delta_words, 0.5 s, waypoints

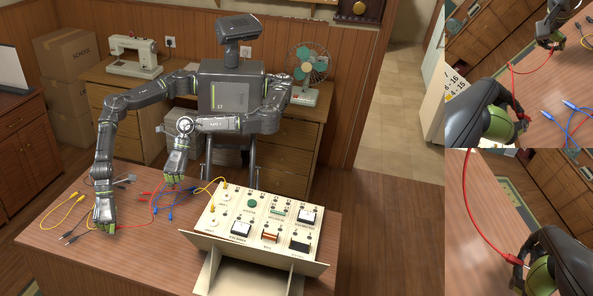R -380 1004 891, 0 100 1, 17 1 -99, 1, tips 18 35 106, 19 57 107, 6 44 64, -10 41 57, -22 41 52. L -171 889 1021, 1 100 0, 35 -1 94, 0, tips 15 -36 123, 16 -58 124, 7 -45 63, -10 -43 56, -22 -42 51. Base. Camera 1827, 1 58 82, 100 -1 0

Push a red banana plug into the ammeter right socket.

R right 43 up 48 away 26 tipaway 2 cw 5 tipright 4 close 1t501511494i502490495m500500499r500501499l500501499 L right 56 near 10 tipaway 0 open 1t502482493i503518492m500500500r500500500l501501500 B500501500
